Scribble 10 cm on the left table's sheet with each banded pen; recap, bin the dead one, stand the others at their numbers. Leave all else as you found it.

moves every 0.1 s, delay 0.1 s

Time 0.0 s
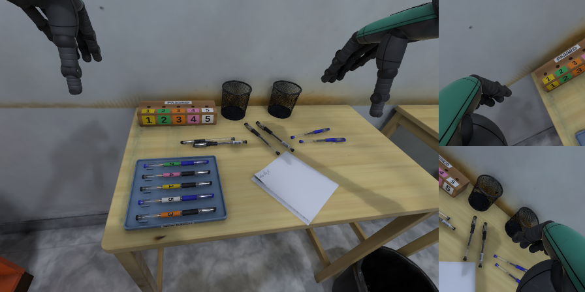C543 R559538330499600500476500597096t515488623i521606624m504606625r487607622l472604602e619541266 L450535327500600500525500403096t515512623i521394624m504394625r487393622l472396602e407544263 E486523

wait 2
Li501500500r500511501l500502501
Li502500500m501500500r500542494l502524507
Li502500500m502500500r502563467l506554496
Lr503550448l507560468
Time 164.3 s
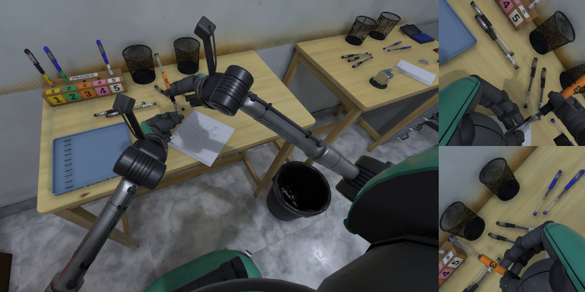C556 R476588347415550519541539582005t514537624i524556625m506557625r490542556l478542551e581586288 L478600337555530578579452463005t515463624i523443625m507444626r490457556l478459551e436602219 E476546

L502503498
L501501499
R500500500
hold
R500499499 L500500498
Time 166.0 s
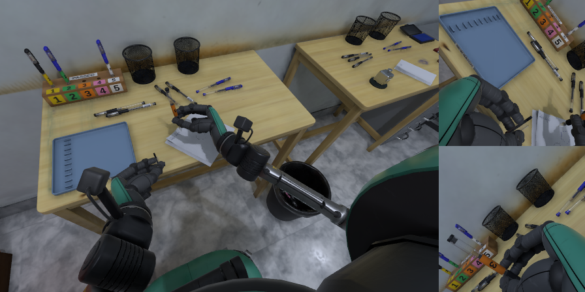C556 R481601334402515515515502599005t514537624i524556625m506557625r490543556l478542551e593592256 L472600302541541582588459476005t515463624i523443625m506444625r490457556l478459551e430601191 E476546

R501514499
hold
L500500500
R500500500
hold
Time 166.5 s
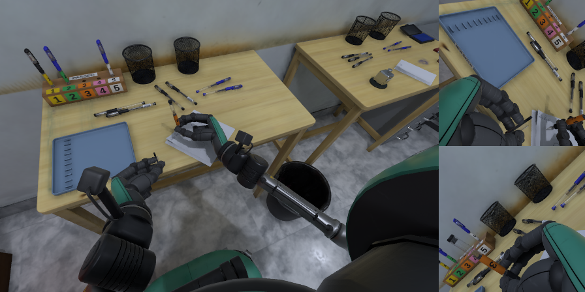C556 R482606334402513514514500599005t514537624i524556625m506557625r490543556l478542551e589595249 L472600302541541582588459476005t515463624i523443625m506444625r490457556l478459551e430601192 E476546

hold
R503502500
R509504499500501501500
R514504501
R516501506
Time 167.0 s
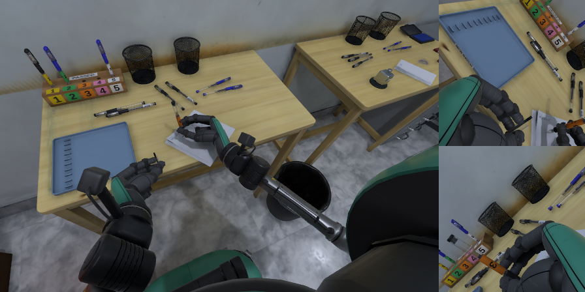C556 R484608333402513514515500599005t514537624i524556625m506557625r490543556l478542551e589595247 L472600302541541582588459476005t515463624i523443625m506444625r490457556l478459551e430601191 E476546

R513500512
R507500517t501517494m500493497
R499499518
R492500516
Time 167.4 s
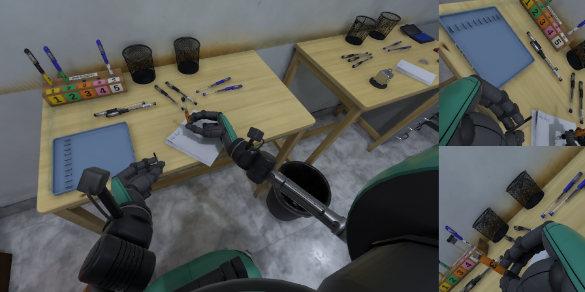C556 R488608339402513514515500599005t514537624i524556625m506557625r490543556l478542551e591594249 L472600302541541582588459476005t515463624i523443625m506444625r490457556l478459551e430601192 E476546

R486500511
R483500504
R484500496
R487501489
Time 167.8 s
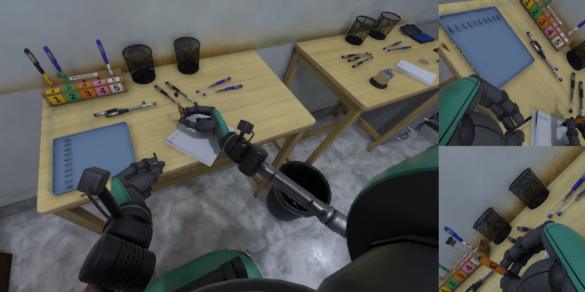C556 R482608342402512514514500599005t514537624i524556625m506557625r490543556l478542551e587595254 L472600302541541582588459476005t515463624i523443625m506444625r490457556l478459551e430601191 E476546

R492500485
R499500483
R507501485
R513501489
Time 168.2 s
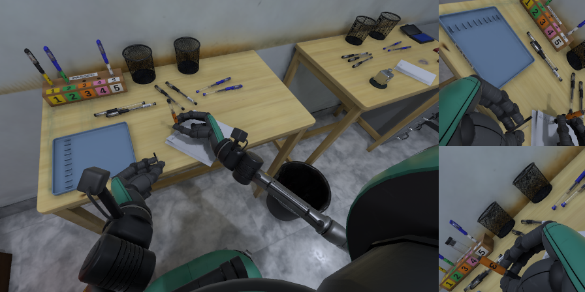C556 R480608336402513514515500599005t514537624i524556625m506558625r490543556l478542551e585597250 L472600302541541582588459476005t515463624i523443625m506444625r490457556l478459551e430601192 E476546

R515500495
R515500502
R513500509
R508500513
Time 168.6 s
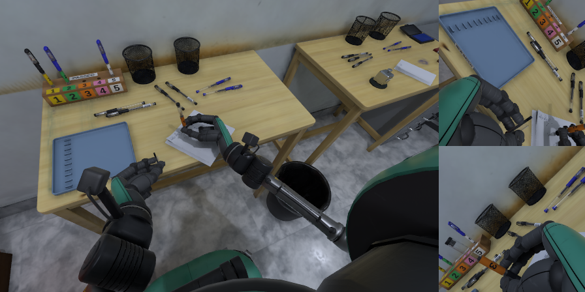C556 R486608335402513514515500599005t514537624i524556625m506558625r490543556l478542551e589595246 L472600302541541582588459476005t515463624i523443625m506444625r490457556l478459551e430601192 E476546

R502500515
R495500515
R490500511
R486500505t503517494m499491496
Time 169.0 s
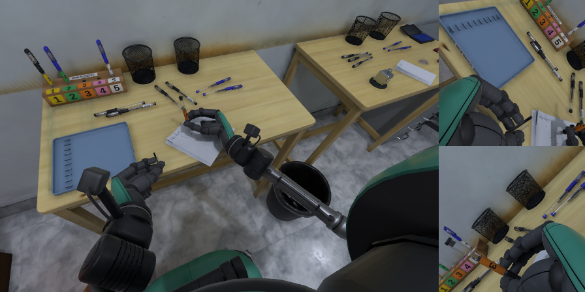C556 R486608341402512514515500599005t514537624i524556625m506558625r490543556l478542551e589595251 L472600302541541582588459476005t515463624i523443625m506444625r490457556l478459551e430601192 E476546

R485500498
R488500493
R492500489 Lt502483493i499508497
R498501486
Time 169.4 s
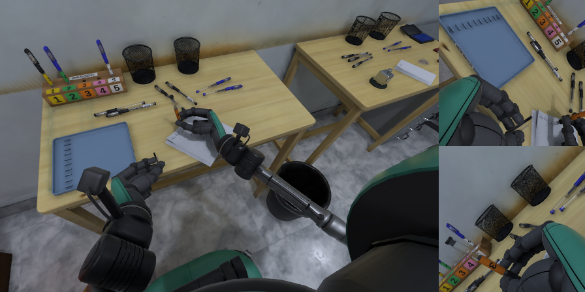C556 R481608340402513514515500599005t514537624i524556625m506558625r490543556l478542551e586596253 L472600302541541582588459476005t515463624i523443625m506444625r490457556l478459551e430601192 E476546

R504500486
R509500489
R512500495
R514500501
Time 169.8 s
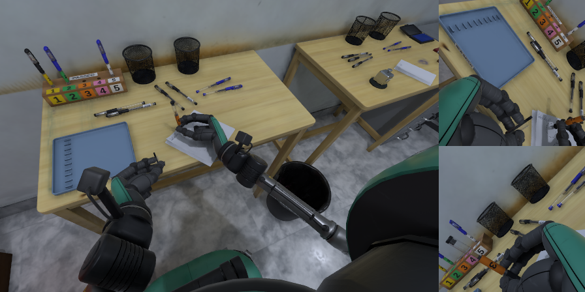C556 R483608335402513514515500599005t514537624i524556625m506557625r490543556l478542551e587596248 L472600302541541582588459476005t515463624i524443625m506444625r490457556l478459551e430601192 E476546

R512498506
R508495510
R503491511
R500489510
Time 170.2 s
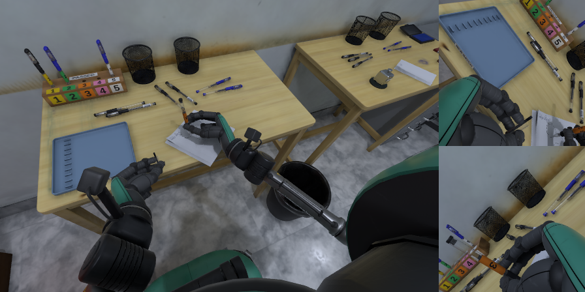C556 R487607338402513514515500599005t514537624i524556625m506557625r490543556l478542551e590594248 L472600302541541582588459476005t515463624i524443625m506444625r490457556l478459551e430601192 E476546

R498490506
hold
hold
R500499500
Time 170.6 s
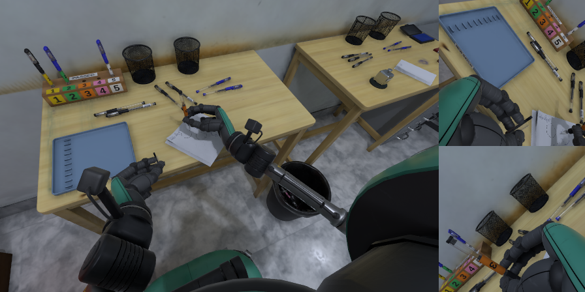C556 R486604340402513514515500599005t514537624i524556625m506557625r490543556l478542551e592593253 L472600302541541582588459476005t515463624i524443625m506444625r490457556l478459551e430601192 E476546

hold
R498494501497501499500 L501500506500501499500
R495484503492503496500 L503501518501502498500
R491475505488505494500 L506501533502503497500
R490471507485506492500 L508502545502504496500e508505535
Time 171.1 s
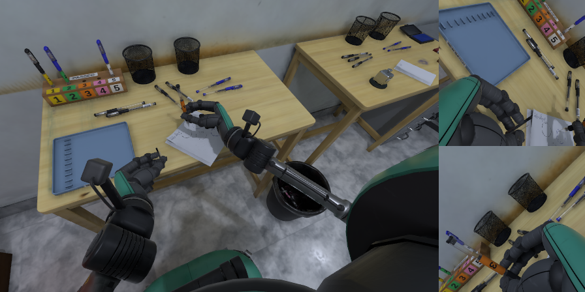C556 R485600341403517516518507598005t514537624i524556625m506557625r490543556l478542551e594591258 L473600307543539581587458474005t515463624i524443625m506444625r490457556l478459551e431601194 E476546

R489471507483507491500 L510502552502506495500e507503541
R489472507483507491500 L510503554503506495500e507500542
R488477507483507491500 L509502548503505496500e506498537
R488482508482507491500 L507501538502504497500
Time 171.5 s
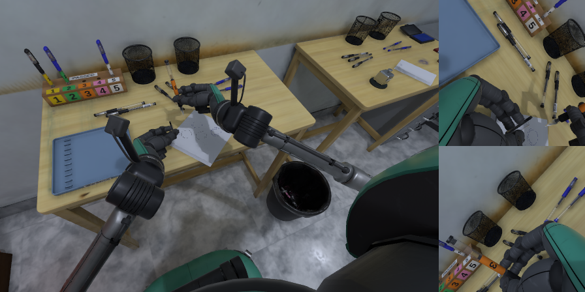C556 R481589344408533520530526592005t514537624i524556625m506557625r490543556l478542551e595584276 L477601328552533579582454466005t515463624i524443625m506444625r490457556l478459551e434603210 E476546

R487488508483506491500 L504500524501503498500
R488492508486505492500 L502500510
R491495505490504494500
L500500499
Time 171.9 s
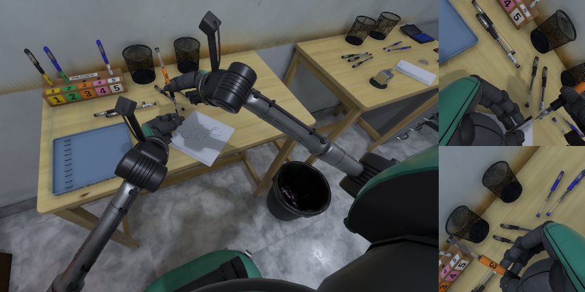C556 R476585347414548519541541581005t514537624i524556625m506557625r490543556l478542551e582585289 L479601336555530578579452462005t515463624i524443625m506444625r490457556l478459551e436602218 E476546

hold
hold
R500500501
L500500500
hold
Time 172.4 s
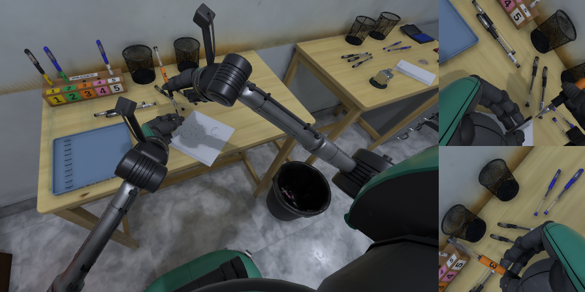C556 R476585348415549519543543580005t514537624i524556625m506557625r490543556l478542551e579585291 L479601336555531578579452463005t515463624i524443625m506444625r490457556l478459551e436602218 E476546

R500501499
R501503499
R501505497 L500498501
R502506496 L499496503
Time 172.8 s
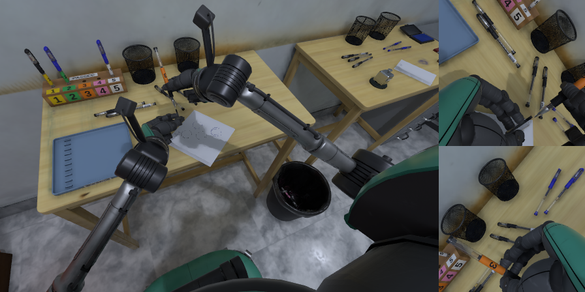C556 R476586348415549519543543580005t514537624i524556625m506557625r490543556l478542551e579585291 L479601336555531578579452463005t515463624i524443625m506444625r490457556l478459551e436602218 E476546

R502507495 L498494504
R503508494 L497493504
R503508494 L497493504
R503507495 L498494503
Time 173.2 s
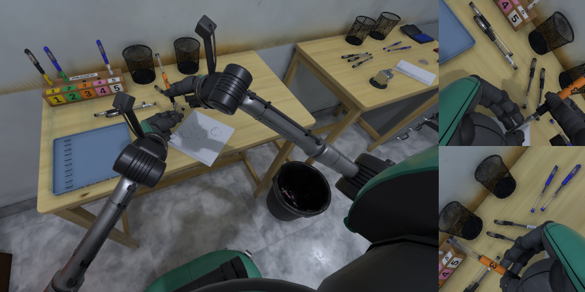C556 R477589346415549519543543580005t514537624i524556625m506557625r490543556l478542551e581586289 L478599338555531578579452463005t515463624i524443625m506444625r490457556l478459551e436601220 E476546

R502505497 L499496502
R501502498
hold
R500501499500500500500
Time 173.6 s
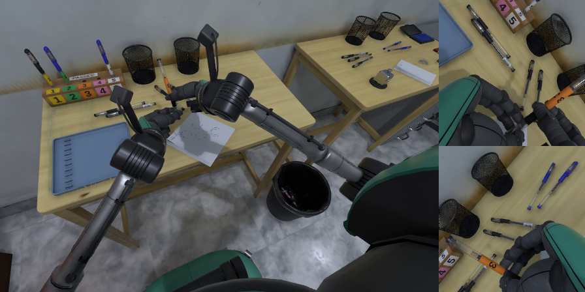C556 R478591344415549519543542580005t514537624i524556625m506557625r490543556l478542551e582586287 L477598339555531578579452463005t515464624i524443625m506444625r490457556l478459551e436601221 E476546

hold
hold
Rt501508497i499495498m500496498 Lt501486496i499507498
Rt499500500i500499500m500499500 Lt501487496i499506498m499507497
Rt500499500i500501500m500501500 Lt501489496m499506497
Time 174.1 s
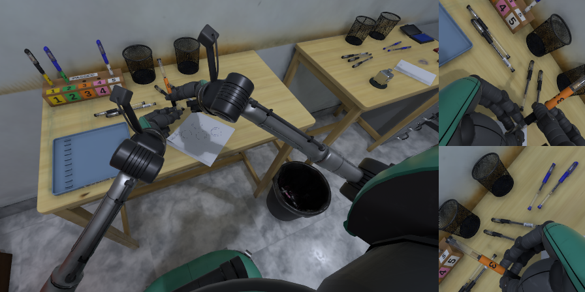C556 R478591344415549520543542580006t515537624i524556625m506558625r490543556l478542551e582586287 L477598339555531578579452463005t515464624i524443625m506444625r490457556l478459551e436601221 E476546

Rt500499500i500502500m500502500 Lt501489496i499505498
Rt500499500i500503500m500502500 Lt501490497m500505498
Rt500498500i500503500m500503500 Li499504499
Rt500495500i500505500m500505500r500500503l500499503 Lt500490497
